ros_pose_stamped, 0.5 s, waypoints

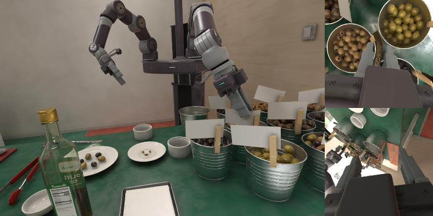R 456 -45 271, -3 73 -68, -61 -55 -57, 72. L 515 572 201, -13 47 -87, 99 4 -12, 22. Camera 1052 690 376, -75 -60 -29, -61 79 -7
right_pose: {position: {x: 0.4563, y: -0.0454, z: 0.2707}, orientation: {x: -0.870, y: 0.290, z: 0.139, w: 0.374}}
right_gripper: {position: 0.0725}
left_pose: {position: {x: 0.5148, y: 0.5718, z: 0.2009}, orientation: {x: -0.683, y: -0.686, z: -0.127, w: 0.218}}
left_gripper: {position: 0.0224}

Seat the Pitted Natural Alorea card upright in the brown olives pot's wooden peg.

right_pose: {position: {x: 0.4563, y: -0.0452, z: 0.2707}, orientation: {x: -0.870, y: 0.290, z: 0.139, w: 0.374}}
left_pose: {position: {x: 0.5189, y: 0.5740, z: 0.2235}, orientation: {x: -0.683, y: -0.686, z: -0.127, w: 0.218}}
